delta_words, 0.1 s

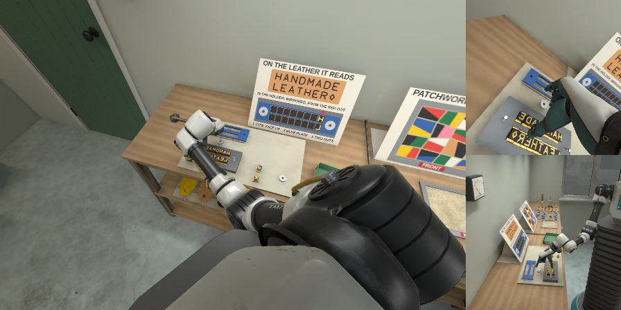R -96 658 551, -6 100 2, 28 0 96, 65, tips 16 -8 124, 15 101 125, 6 43 72, -10 41 62, -22 40 56. Base. Head -38 55. Camera 739, 0 82 57, 100 0 0

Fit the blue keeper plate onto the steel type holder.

R right 32 down 3 away 46 tipnear 1 tipright 1 open 6t500496499i500505498m500500501r500500502l500500502 B500500500
